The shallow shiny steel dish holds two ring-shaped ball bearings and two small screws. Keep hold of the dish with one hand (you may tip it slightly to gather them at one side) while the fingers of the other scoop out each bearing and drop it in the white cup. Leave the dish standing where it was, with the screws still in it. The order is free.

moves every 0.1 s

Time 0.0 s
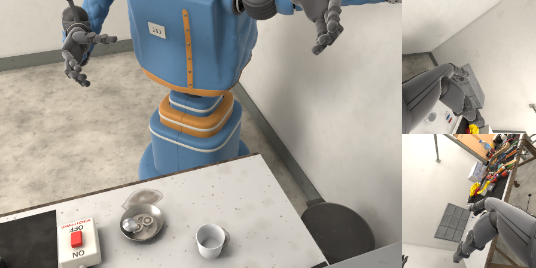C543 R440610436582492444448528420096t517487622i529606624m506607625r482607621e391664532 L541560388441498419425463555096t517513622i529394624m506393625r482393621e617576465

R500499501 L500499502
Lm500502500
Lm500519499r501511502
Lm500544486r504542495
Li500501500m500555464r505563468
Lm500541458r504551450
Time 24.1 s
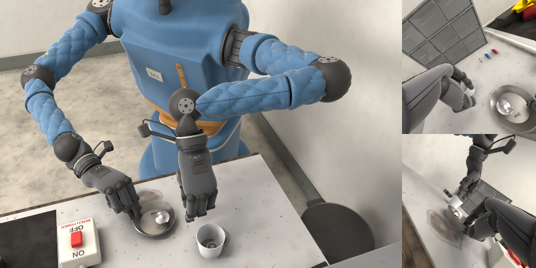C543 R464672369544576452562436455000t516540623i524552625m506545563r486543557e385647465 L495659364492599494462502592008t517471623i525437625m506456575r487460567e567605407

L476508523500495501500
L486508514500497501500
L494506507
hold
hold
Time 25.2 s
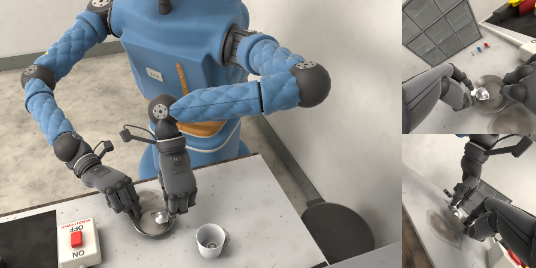C543 R464672369544576452562436455000t516540623i524552625m506545563r486543557e386647465 L486668369491599494457502590003t517468623i525440625m506456575r487460567e557605404

L497504500t500499500i500501500m500501500r500499500
L496504500t501495499i500505499m500500499r500499499
L494500501t501492497i499508497m500500497r500500497
L493498502t500502501i501496501m500500501r500500501
L492498502m500500502e491503497
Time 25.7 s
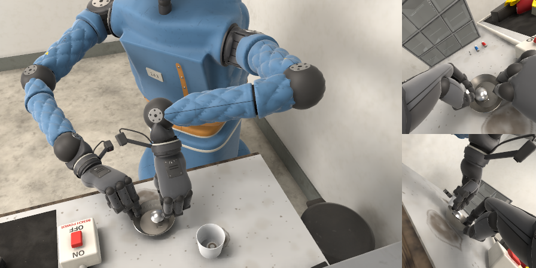C543 R464671369544576452562436455000t516540623i524552625m506545563r486543557e386647465 L484670369491599494457502590000t517461621i524447623m506456573r487460564e554606403

L492499500e491504497
L493499499i500498501e489504497
L493498499
L492499498
L492499497
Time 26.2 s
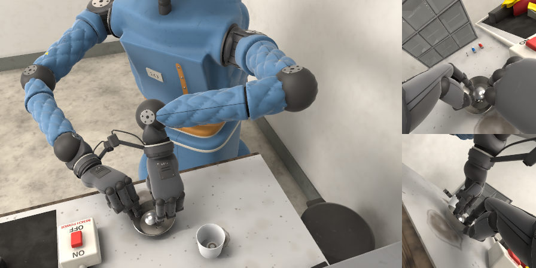C543 R464672369544576452562436455000t516540623i524552625m506545563r486543557e385647465 L479670368491599494457502590002t517466623i525440625m506456575r487459567e550606402

L493500498
L494500498
L494498498
L497493500
L502488502
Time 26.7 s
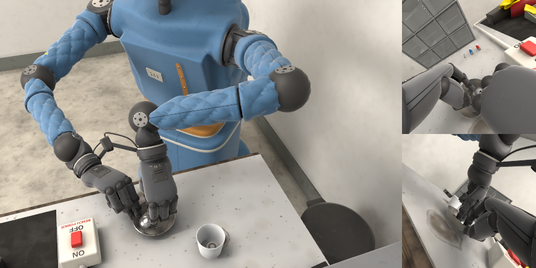C543 R464672369544576452562436455000t516540623i524552625m506545563r486543557e385647465 L476670366491599494457502590002t517467623i525440625m506456575r487459567e547606401

L509486505500504499500
L514488507500508497500
L514492507500509496500
L511496506501508497500
L506498504501505498500
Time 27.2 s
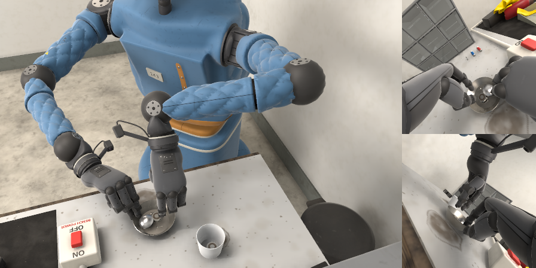C543 R464671369544576452562436455000t516540623i524552625m506545563r486543557e385647465 L482665369494600495468503595002t517467623i525440625m506456575r487459567e555603404

Le499506498
hold
hold
L497500502500503500500t500502500i500498500
L494503502500505500500
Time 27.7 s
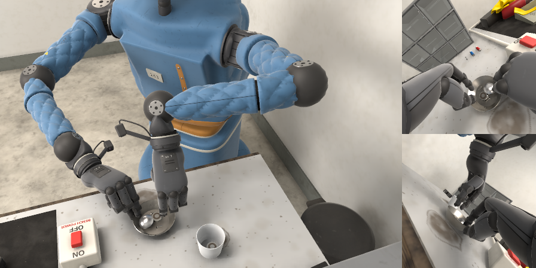C543 R464671369544576452562436455000t516540623i524552625m506545563r486543557e385647465 L483665369495600496471502596002t517467623i525440625m506456575r487459567e555605403

Rt504510497i499490496 L492507501500507500500
L491508501499508500500
L493508502499506500500
L496507502
L499505501
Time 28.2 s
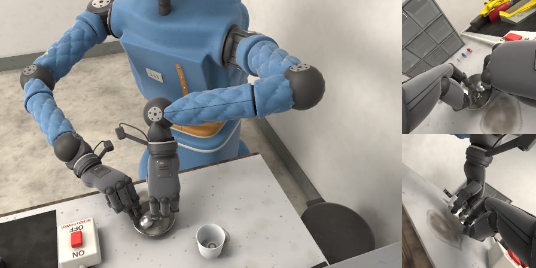C543 R464671369544576452562436455000t517539623i524552625m506545563r486543557e385647465 L479670370495600496481503598004t517468623i525438625m506456575r487459567e554606403

L499503501
hold
L500499501
hold
hold
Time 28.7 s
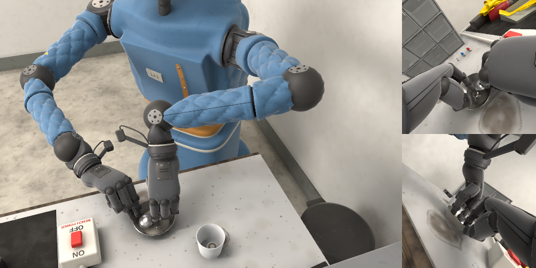C543 R464671369544576452562436455000t517539623i524552625m506545563r486543557e385647465 L479671369495600496481503598004t517469623i525438625m506456575r487459567e554607402

Lt500497500i500504500
Lt500495500i500506500
Li500507499
Lt500495500i499508499
Lt500495500i500502499
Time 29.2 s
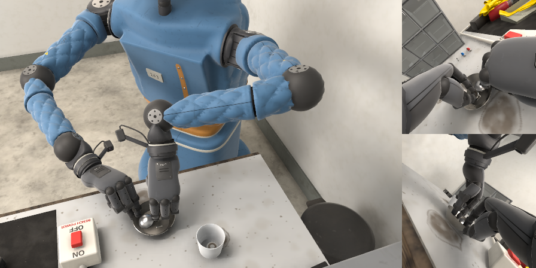C543 R464672369544576452562436455000t517539623i524552625m506545563r486543557e385647465 L479671369495600496481503598000t517464624i524444626m506456575r487459567e554607402

Lt500497499i499505498
Lt501491497i499511496m500500498r500500498
Lt501494497i499508497m500500497r500500497
Lt501494498m500500497
Lm500500497r500500497
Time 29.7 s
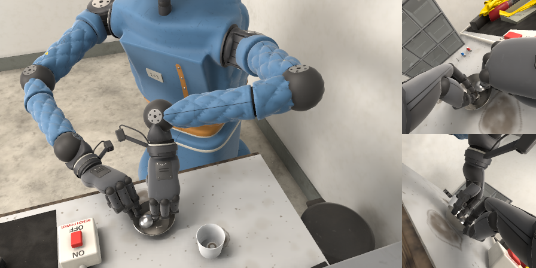C543 R464672369544576452562436455000t517539623i524552625m506545563r486543557e385647465 L479671369495600496481503598000t517462623i524448624m506456572r487459564e554607402

hold
Lt501495499i500503499m500500498
Lt501494498i500504498m500500498r500499499
Li500505498m500500498r500499498
Lt501493498i499506498m500500498
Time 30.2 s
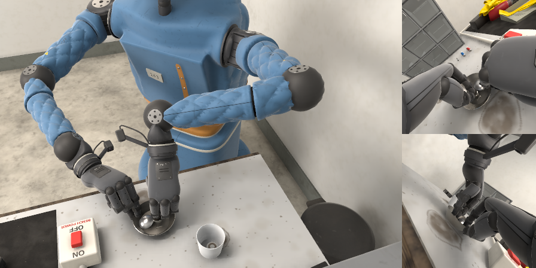C543 R464671369544576452562436455000t517539623i524552625m506545563r486543557e385647465 L479671369495600496481503598000t517460622i524450623m506456569r487458561e554607402

L501499501t501492497i499507497m500500498r500500498
L502500502t500503501i500499502m500500507r500501506
L503500502t501498500i500499500m500500507
L504500502t502491497i500506497m500500503r500500502
L504500501t503482494i499513493m500500497r500500497
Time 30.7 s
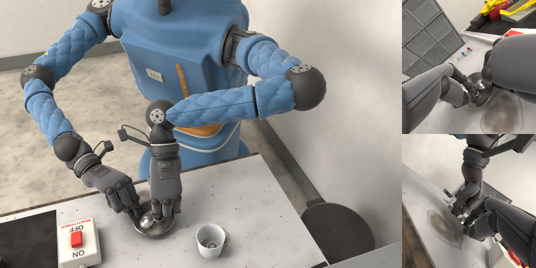C543 R464672369544576452562436455000t517539623i524552625m506545563r486543557e385647465 L480671370495600496481503598000t516460623i524450623m506456573r487459565e555607403

L503500501i499513494r500500497
L502499502m500500497r500500497
L501496502m500500497r500500497
L501493501m500500497
L502488500500497500500m500500497r500500497
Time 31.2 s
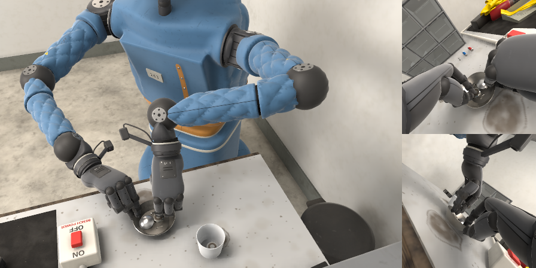C543 R464671369544576452562436455000t517539623i524552625m506545563r486543557e385647465 L481670370495600496481503598000t515458622i524451623m506456568r487459560e556606403

L504485500500494500500m500500497
L504486500500493500500m500500497r500499498e498498500
L504489500500494500500t503494498i500506498m500500497r500499497e499502499
Rt502511496 L503494500500496500500t502501500i500499500m500499498r500499498e497501499
Li500499500m500499500r500499500
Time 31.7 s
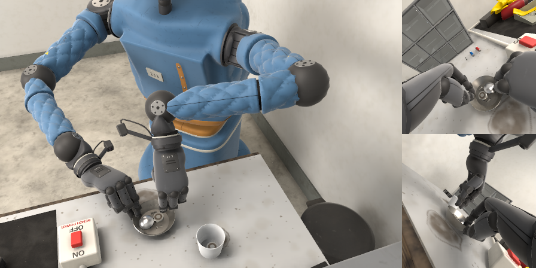C543 R464671369544576452562436455000t516539623i524552625m506545563r486543557e386647465 L483665369495600496471503596000t516460623i524449624m506456563r487458556e556605404

Lm500500503r500500503
Lm500500504r500500504
Lr500501503
L499500502t500501500i500498501m500500503r500501503
L498501501500501500500t500506500i500493501m500500505r500501505
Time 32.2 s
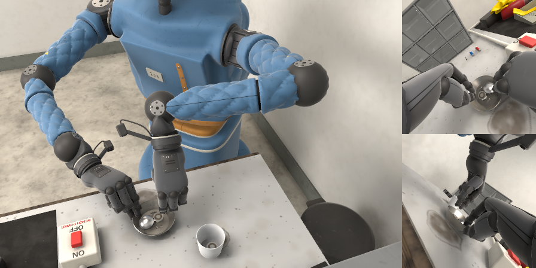C543 R464671369544576452562436455000t516540623i524552625m506545563r486543557e385647465 L483666369495600496471503596000t516461623i524447624m506456568r487459561e556604404

L496502501500502500500t500509501i501490501m500500506r500501506
L495503501500502500500m500500505
L494504501500502500500t501504501m500500503
L495504500
L496505501500501500500
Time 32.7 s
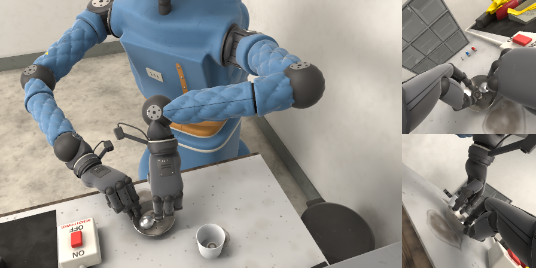C543 R464671369544576452562436455000t516540623i524552625m506545563r486543557e385647465 L480668369495600496474502597005t517469624i525438625m506456575r487460566e554605403

L497506501
L498506501
L499505501
L499504501
L499502501
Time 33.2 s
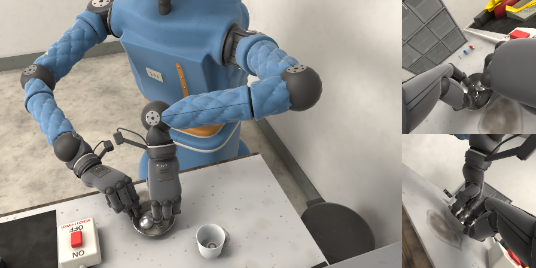C543 R464671369544576452562436455000t516540623i524552625m506545563r486543557e385647465 L479672369495600496475502597005t517469624i525438625m506456575r487460566e553606402

L500501501
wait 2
Lt500498500i500503500
Li500505500
L500499501i499505500
Li499507500
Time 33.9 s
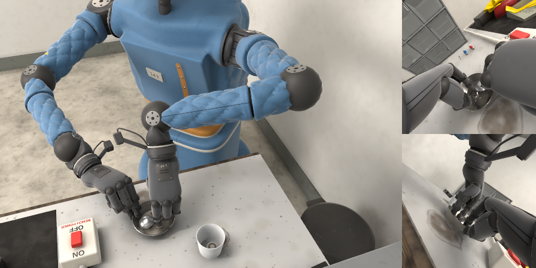C543 R464672369544576452562436455000t516539623i524552625m506545563r486543557e386647465 L479672369495600496475502597004t516469624i525440626m506456575r487460566e553606402

L500500502i499508499
Li499509499
Lt501490498i499509497m500500499
Lt502484496i499514494m500500497r500500497
Lt502481493i499517491
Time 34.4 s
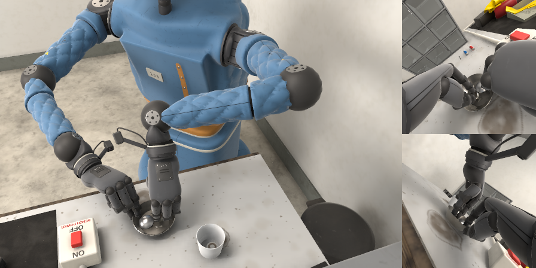C543 R464672369544576452562436455000t516539623i524551625m506545563r486543557e385647465 L479671369495600496475503597000t517466624i524446626m506456574r487460566e553606402

Lm500500497r500500497
Lt503483494m500500497r500500497
L501500502m500500497r500500497
Lm500500497r500500497
hold
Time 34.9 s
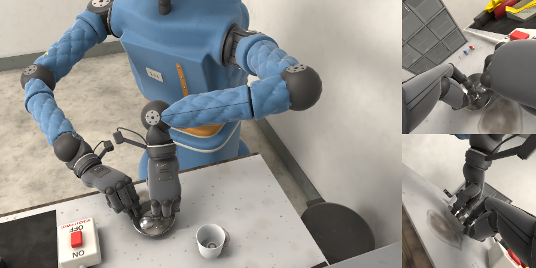C543 R464672369544576452562436455000t516539623i524552625m506545563r486543557e386647465 L479671369495600496475502597000t514465623i524446625m506456569r487460561e553606402

Lm500500497r500499497
hold
Rt504511496 Lm500500497r500499498
L502499501
L502499502m500499498r500499499
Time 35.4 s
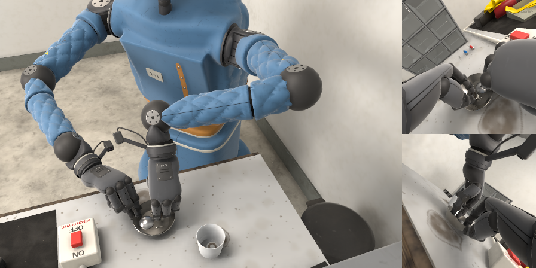C543 R464671369544576452562436455000t516539623i524552625m506545563r486543557e386647465 L480671369495600496475502597000t514465623i524446625m506456565r487458557e553606402

L502499502
Lt505484495i499515493r500499499
L500498501t505483494i499517492
L500498501
Lt505485496i499515494
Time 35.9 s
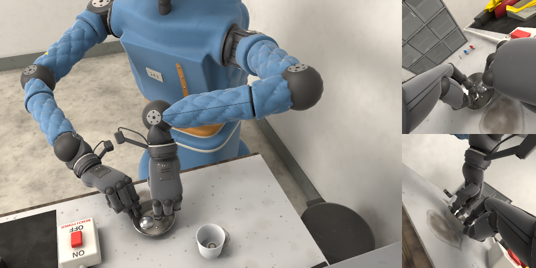C543 R464671369544576452562436455000t516539623i524552625m506545563r486543557e385647465 L480671369495600497475502597000t514465623i524446625m506455563r486457556e553606402

Lt504490497i499510496
Lt504492498i500508497
L500498501t502496499i500503499
Lt502494498i500505498
Lt501502501i500497502m500501511r500502511
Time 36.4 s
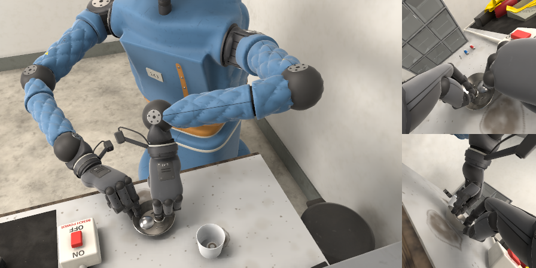C543 R464671369544576452562436455000t516539623i524552625m506545563r486543557e385647465 L480671369495600496475502597000t516461622i524451623m506455563r486457556e553606403

L499497501t501499501i500498501
L499495501t501498501i500499501
L500491502t501496500m500500503r500500502
L502486501t501498499i500502499e501501500
L503483500t501492497i499510496m500500499r500500498
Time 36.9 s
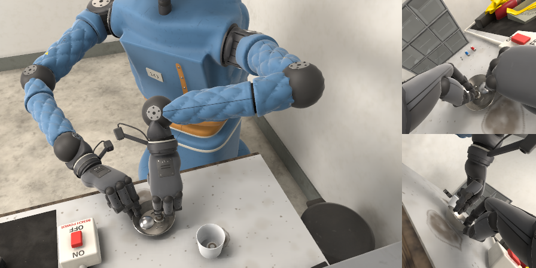C543 R464671369544576452562436455000t516539623i524552625m506545563r486543557e385647465 L480668369495600496475502597000t516460623i524449625m506456575r487459567e554605403

L503489500t501496499i500506498m500500497r500500497
L501494501i500504499r500500497
L500498501m500500497r500500497
Lm500500497r500500497
L500499501500501500500t501499499i500501499m500500499r500500499
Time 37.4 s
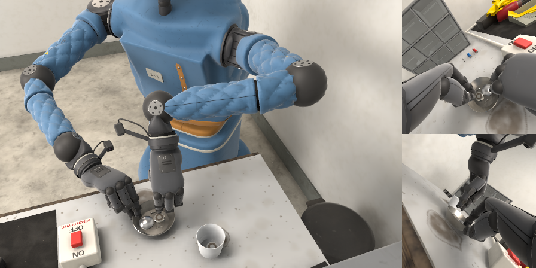C543 R464671369544576452562436455000t516539623i524552625m506545563r486543557e385647465 L481665369495600496475502597000t516460623i524450625m506456570r487459562e555604403

L500500501500502500500t501504500i501495500m500500502r500500502
L499502501500503500500t501508500i501487501m500500505r500500505
L499504501500504500500t501508500i501489500
L499504500500505500500
L498504500500505500500i500498500
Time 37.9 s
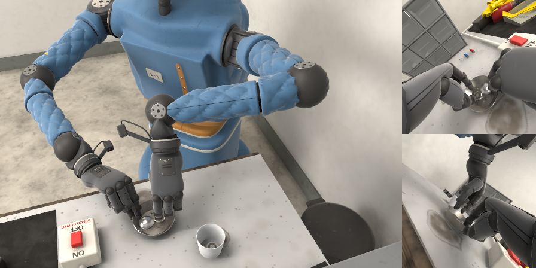C543 R464671369544576452562436455000t516539623i524552625m506545563r486543557e385647465 L481667369495600497481502598004t517468623i525439625m506456575r487459566e556605403

L498505501499504500500
L499506501
L500506501500501500500
L500506501
L500505501
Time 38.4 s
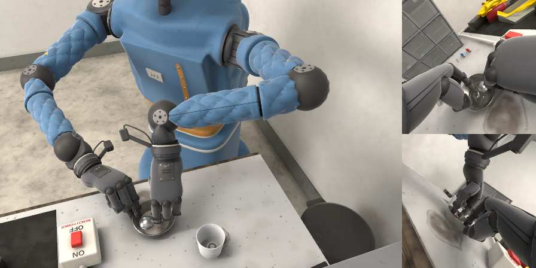C543 R464671369544576452562436455000t516539623i524552625m506545563r486543557e385647465 L480671368495600497485502599005t517469623i525438625m506456575r487459567e557607403

L499503501
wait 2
Li500502499
Lt500494499i499507498m500500499r500500499
Lm500500497r500500497
hold
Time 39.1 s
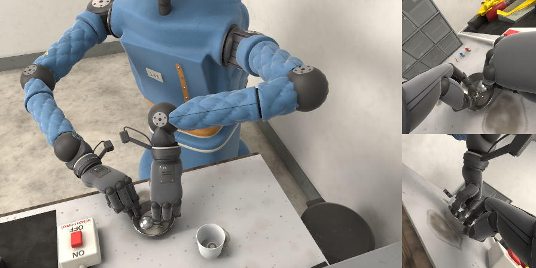C543 R464672369544576452562436455000t516539623i524552625m506545563r486543557e385647465 L480672368495600497485502599003t517468623i525441624m506456574r487459565e556607403

L500499502i500505499m500500497r500500497
Lt501495499i500505499m500500497
Li500506498r500500498
Lt501495498i500507497m500500498r500499498
Lt501495498m500500498r500499498
Lt501494498i499508497m500500498r500499498
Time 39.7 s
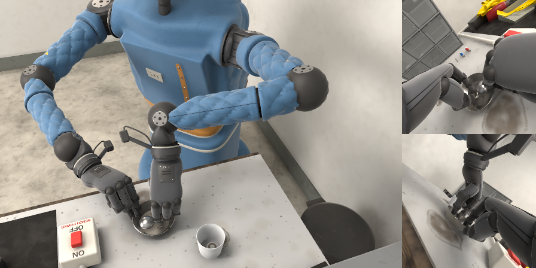C543 R464672369544576452562436455000t516539623i524552625m506545563r486543557e385647465 L480672368494600497485502599000t517464622i524443624m506456569r487458561e556607403

L500499501t501493498i499509497m500500498r500500498
L500498501t501492498i499510496m500500498r500500498
Lt501491497i499511495m500500498
Lt502489497i499512495m500499498r500499499
L500498501
